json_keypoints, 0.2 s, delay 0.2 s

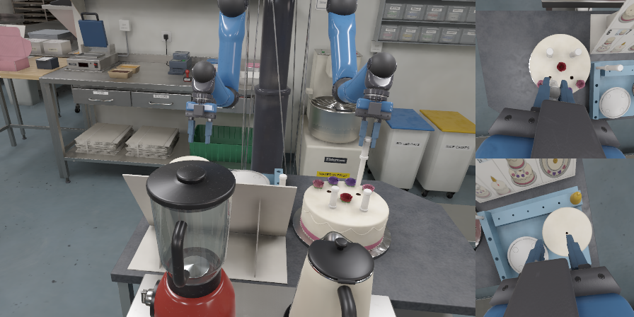R 476 -342 210, 35 -8 -93, -22 -98 0, 46. L 669 148 283, 34 -15 -93, -37 -93 1, 22. Base. Camera 1598 -309 696, -89 8 -44, 7 100 3
{"right": {"points": [433.7, -332.5, 322.2, 483.0, -309.6, 210.3, 468.6, -374.0, 210.2]}, "left": {"points": [628.1, 165.4, 394.2, 661.2, 128.4, 283.0, 676.8, 166.9, 282.6]}, "base": [0.0, 0.0, 0.000]}

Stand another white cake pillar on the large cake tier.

{"right": {"points": [433.5, -332.9, 322.3, 482.8, -310.0, 210.3, 468.4, -374.4, 210.2]}, "left": {"points": [630.6, 171.9, 377.8, 666.4, 140.7, 266.7, 677.5, 168.1, 266.5]}, "base": [0.0, 0.1, 0.000]}
